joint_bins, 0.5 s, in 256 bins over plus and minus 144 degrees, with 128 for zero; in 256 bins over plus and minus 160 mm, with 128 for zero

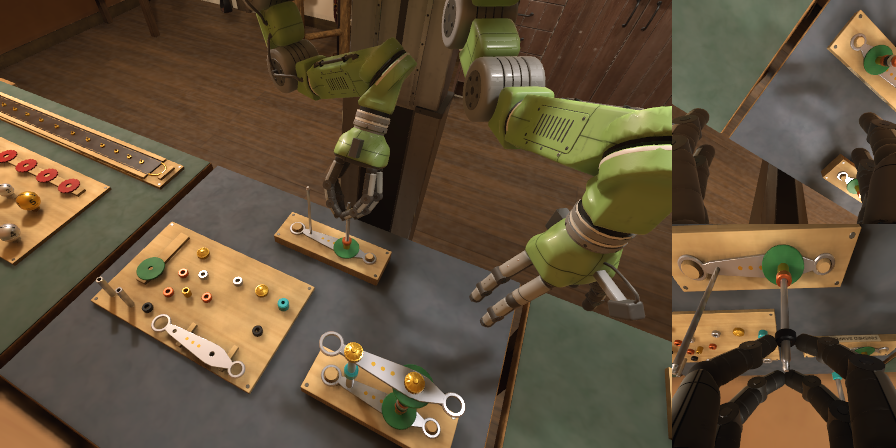R joints -65 -24 38 104 104 125 101, 348 71 1024, 57 0 -82, 0 100 0, 15, tips 18 -13 147, 18 18 147, -18 6 146, -18 -6 146. L joints 30 -22 86 53 109 160 -154, 422 395 1081, 0 0 -100, 59 -81 0, 126, tips 18 74 147, 18 -74 147, -18 -74 147, -18 74 147. Torso joints 837. Base. Camera 768 258 1540, -57 -28 -77, -45 89 1

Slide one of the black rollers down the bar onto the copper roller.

128 130 119 125 135 116 140 1 128 128 128 128 127 128 128 127 127 128 129 128 128 128 128 128 128 128 128 255 128 128 128 128 128 128 128 128 128 128 128 128 128 128 128 128
